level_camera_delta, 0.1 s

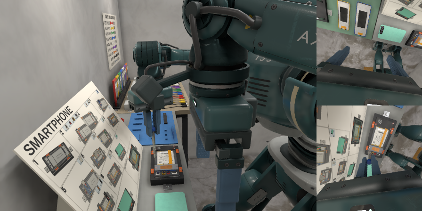R -28 275 541, 0 100 0, 87 0 49, 13. L 65 197 247, 0 100 0, -1 0 100, 110. Base. Camera 1248, -2 35 94, 100 5 0

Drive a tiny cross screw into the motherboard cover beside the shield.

R499500500499445499487
